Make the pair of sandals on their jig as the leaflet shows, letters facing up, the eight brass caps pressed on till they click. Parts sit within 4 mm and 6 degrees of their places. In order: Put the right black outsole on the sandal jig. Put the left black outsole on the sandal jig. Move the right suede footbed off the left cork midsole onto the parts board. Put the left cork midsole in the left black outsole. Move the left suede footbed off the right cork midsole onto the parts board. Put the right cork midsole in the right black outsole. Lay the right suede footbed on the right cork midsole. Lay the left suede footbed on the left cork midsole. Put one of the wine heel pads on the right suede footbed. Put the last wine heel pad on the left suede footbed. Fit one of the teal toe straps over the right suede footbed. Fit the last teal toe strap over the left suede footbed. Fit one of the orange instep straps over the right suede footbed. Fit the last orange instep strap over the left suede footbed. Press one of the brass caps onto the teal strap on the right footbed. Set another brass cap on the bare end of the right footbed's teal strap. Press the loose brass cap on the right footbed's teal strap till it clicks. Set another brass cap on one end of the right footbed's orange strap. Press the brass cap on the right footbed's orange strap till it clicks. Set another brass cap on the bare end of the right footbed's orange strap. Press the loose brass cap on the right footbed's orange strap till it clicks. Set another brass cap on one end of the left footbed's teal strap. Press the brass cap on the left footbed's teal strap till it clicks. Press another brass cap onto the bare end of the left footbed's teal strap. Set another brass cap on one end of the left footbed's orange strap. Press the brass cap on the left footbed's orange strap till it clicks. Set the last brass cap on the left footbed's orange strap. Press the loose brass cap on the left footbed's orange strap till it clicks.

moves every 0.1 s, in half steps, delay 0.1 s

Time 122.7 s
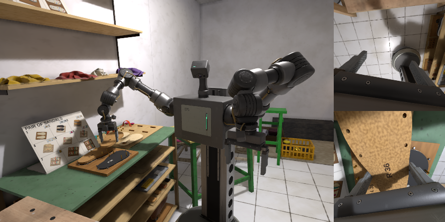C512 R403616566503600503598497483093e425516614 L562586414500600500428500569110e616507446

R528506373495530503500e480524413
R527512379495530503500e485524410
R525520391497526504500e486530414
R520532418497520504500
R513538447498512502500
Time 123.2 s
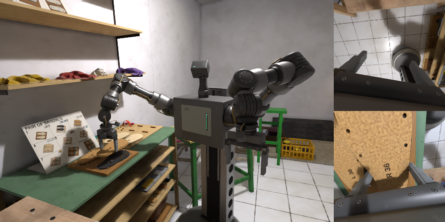C512 R410621537500600501591500459093e421523593 L562586414500600500428500569110e616507446

R506528477
hold
hold
hold
hold
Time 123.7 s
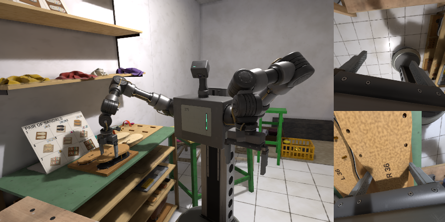C512 R410624535500600500591500458093e420525590 L562586414500600500428500569110e616507446

R500504500
R498508500
R500512500
R500512500
R500512500
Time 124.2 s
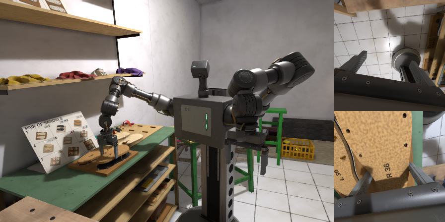C512 R410626535500600500591500458093e420527590 L562586414500600500428500569110e616507446

R500512502
hold
hold
hold
R500508500
R500518498
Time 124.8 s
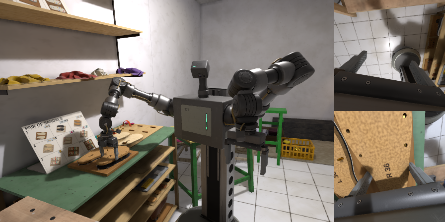C512 R410628536500600500591500458093e419528590 L562586414500600500428500569110e616507446

R500524500
R500524500500500500512
hold
R502506500
hold
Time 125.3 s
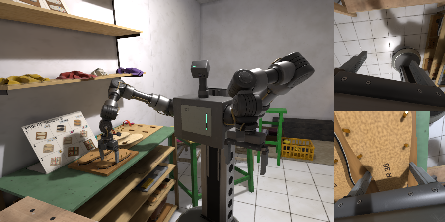C512 R410632535500600500591500458105e418530588 L562586414500600500428500569110e616507446

R500498500
R500488500
R500474500
R500460500
R500452500
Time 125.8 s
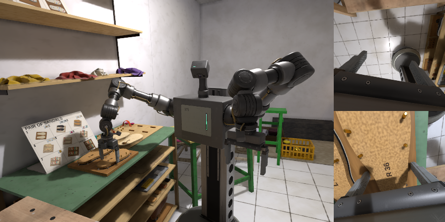C512 R410629535500600500591500458105e419528589 L562586414500600500428500569110e616507446

R500466500
R500484500
hold
hold
hold
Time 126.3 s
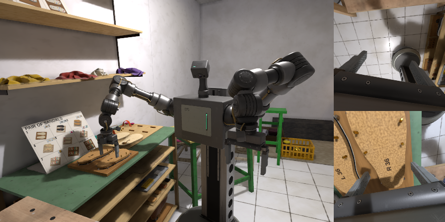C512 R410623535500600500591500458105e421525590 L562586414500600500428500569110e616507446

R516500511
R531500522500500500497
R538498529
R532498526
R520500516
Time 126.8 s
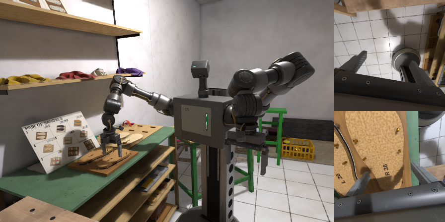C512 R415623539500600500591500458102e421524595 L562586414500600500428500569110e616507446

R507500505
hold
hold
hold
hold
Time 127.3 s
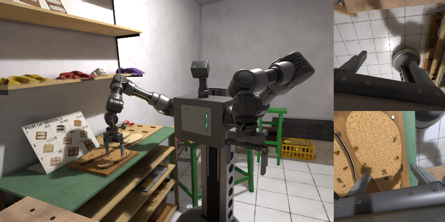C512 R417623541500600500591500458102e421524595 L562586414500600500428500569110e616507446

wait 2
L500502500
Re501508504 L500510500e500510500
Re503514507 L500520500e500522500
Re507516509 L500530500e500530500
Re509514508 L500530500e500530500
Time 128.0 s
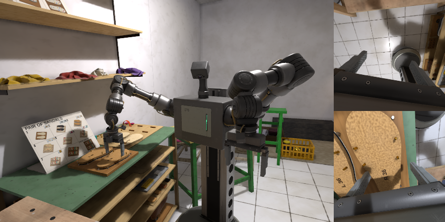C512 R417624541500600500591500458102e421526596 L562589414500600500428500569110e616510445

Re509512506 L502526500e500528502
L502518500e500520502
hold
R500500500
hold
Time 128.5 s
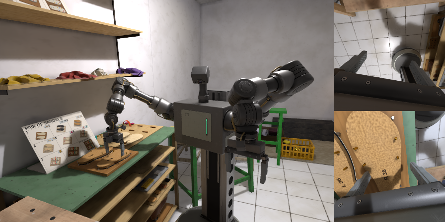C512 R417623541500600500591500458102e423528597 L562594414500600500428500569110e616514446

hold
hold
R502490525500476500500
R503482551500448500500
R503480576500424500500 L500498502
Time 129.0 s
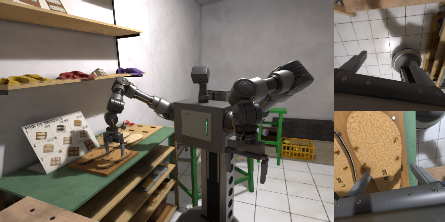C512 R417622543500600500594500467102e423526602 L562594414500600500428500569110e616514446

R503486586500410500500
R503490588500402500500
R503492586502400500500e507504587
R503492586502400500500
R505492588502400500500
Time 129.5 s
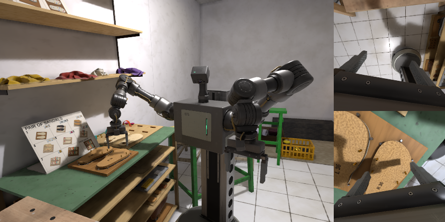C512 R418619566500600500586500551102e425526623 L562594414500600500428500569110e616514446

R505494590500400500500
R503496588500400500500
R503498588502398500500e528514582
R503498586502400500500e540498574
R503498586502400500500e549488569
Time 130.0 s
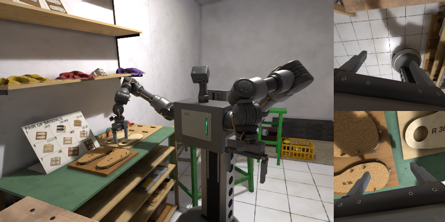C512 R419618585500600500527500596102e432530645 L562594414500600500428500569110e616514446

R503498586502400500500e549494569
R503500588502400500500e554494566
R503502588500400500500e556498566
R503506588500400500500e559490557
R504512584502406500500e552496550
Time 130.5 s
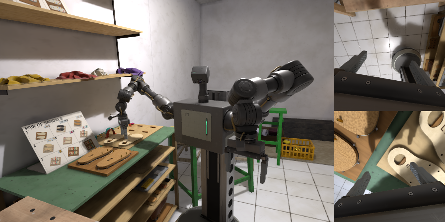C512 R419618609500600499438501579102e445529662 L562594414500600500428500569110e616514446

R503528563502434500500e530512538
R503540539502466500500
R501534518
hold
hold
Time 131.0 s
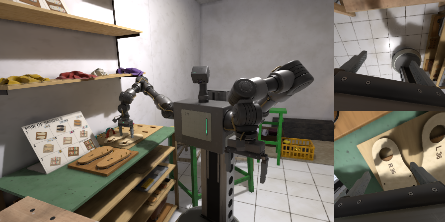C512 R420625618500600500417500556102e448532668 L562594414500600500428500569110e616514446

hold
hold
R500512500
R500526500
R500538500
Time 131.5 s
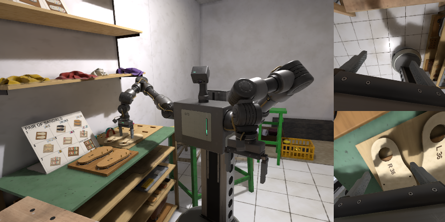C512 R420626618500600500417500556102e447533668 L562594414500600500428500569110e616514446

R500540500
R502536500
R502528500
R502516500
R500506500
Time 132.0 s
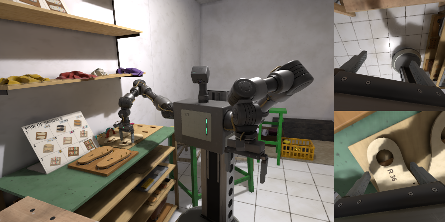C512 R420635618500600500417500556102e444539668 L562594414500600500428500569110e616514446

hold
R500500500500500500460
R500500500500500500460
R500500500500500500460
R500500500500500500490
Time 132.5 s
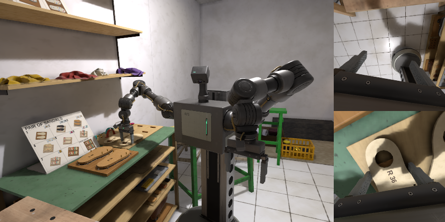C512 R420635618500600500417500556092e444539668 L562594414500600500428500569110e616514446

R500500500500500500490
R500500500500500500490
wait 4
R500492500
R500482500
R500468500
R500462500
R502472500
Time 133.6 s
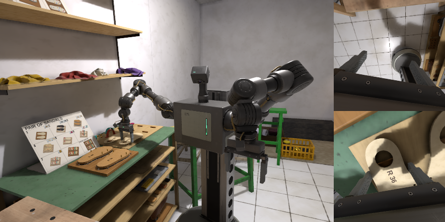C512 R420630618500600500417500556092e446535668 L562594414500600500428500569110e616514446

R500486500
hold
hold
hold
R501474496
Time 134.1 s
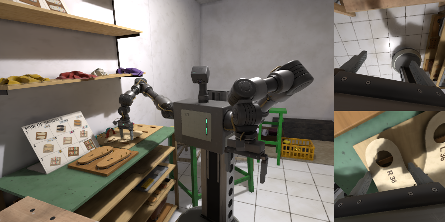C512 R420628618500600500417500556092e447534668 L562594414500600500428500569110e616514446

R498448486
R493438456
R491450425
R484470396e452458413
R480488381
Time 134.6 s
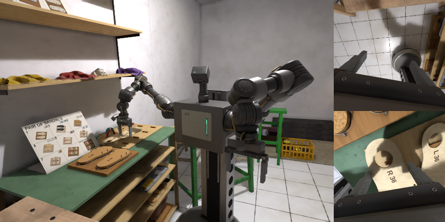C512 R419617608500600500417499556092e443525657 L562594414500600500428500569110e616514446

R481498375
R483500373
R483498373
R481498373
R481498373e464502390
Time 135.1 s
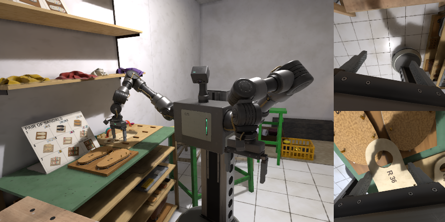C512 R414617575500600501417500556092e433517627 L562594414500600500428500569110e616514446

R481500373498500502500e458526399
R481502375e457540405
R479506377e462542400
R482514383e475534398
R485524398
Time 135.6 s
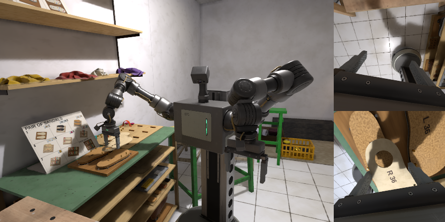C512 R410617547500600500417500556092e424525601 L562594414500600500428500569110e616514446

R491534425
R493538456498500502500
R495526481
hold
hold
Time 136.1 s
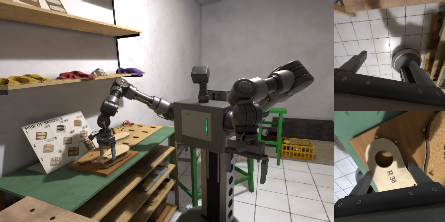C512 R408625533499600499417500556092e422529590 L562594414500600500428500569110e616514446

R500498502
hold
hold
hold
hold
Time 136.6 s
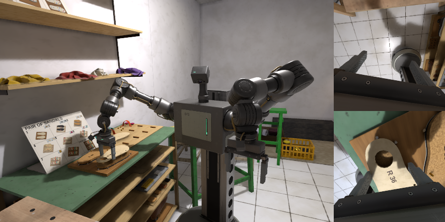C512 R408625533499600499417500556092e422529590 L562594414500600500428500569110e616514446

hold
R500504500
R500510500
R500512502
R500512500
R500512500
